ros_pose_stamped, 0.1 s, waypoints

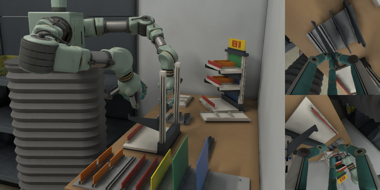R 368 -236 945, 22 60 -76, -8 79 60, 36, tips 0 -26 147, 22 13 146, -22 13 147. L 513 33 841, 0 -1 -100, 94 -34 0, 0, tips 0 9 146, 4 -5 145, -6 -5 144. Base. Camera 394 -1348 1260, 0 97 -25, 100 0 0
right_pose: {position: {x: 0.3676, y: -0.2365, z: 0.9449}, orientation: {x: -0.004, y: 0.939, z: 0.321, w: 0.120}}
right_gripper: {position: 0.0357}
right_thumb: {thumb_x: 0.0000, thumb_y: -0.0259, thumb_z: 0.1469}
right_index: {index_x: 0.0222, index_y: 0.0133, index_z: 0.1463}
right_middle: {middle_x: -0.0223, middle_y: 0.0130, middle_z: 0.1467}
left_pose: {position: {x: 0.5133, y: 0.0329, z: 0.8411}, orientation: {x: 0.819, y: 0.573, z: -0.004, w: 0.003}}
left_gripper: {position: 0.0000}
left_thumb: {thumb_x: 0.0000, thumb_y: 0.0088, thumb_z: 0.1461}
left_index: {index_x: 0.0044, index_y: -0.0046, index_z: 0.1453}
left_middle: {middle_x: -0.0060, middle_y: -0.0046, middle_z: 0.1443}
base: {forward: 0.0000, left: 0.0000, turn_left: 0.000}

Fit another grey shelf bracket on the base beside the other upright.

right_pose: {position: {x: 0.3642, y: -0.2269, z: 0.9471}, orientation: {x: -0.033, y: 0.914, z: 0.374, w: 0.152}}
right_gripper: {position: 0.0353}
right_thumb: {thumb_x: 0.0000, thumb_y: -0.0267, thumb_z: 0.1466}
right_index: {index_x: 0.0220, index_y: 0.0130, index_z: 0.1463}
right_middle: {middle_x: -0.0225, middle_y: 0.0133, middle_z: 0.1467}
left_pose: {position: {x: 0.5093, y: 0.0277, z: 0.8620}, orientation: {x: 0.822, y: 0.570, z: 0.001, w: 0.002}}
left_gripper: {position: 0.0217}
left_thumb: {thumb_x: 0.0000, thumb_y: -0.0137, thumb_z: 0.1316}
left_index: {index_x: -0.0199, index_y: 0.0117, index_z: 0.1231}
left_middle: {middle_x: 0.0165, middle_y: 0.0100, middle_z: 0.1247}
base: {forward: -0.0003, left: 0.0004, turn_left: 0.001}
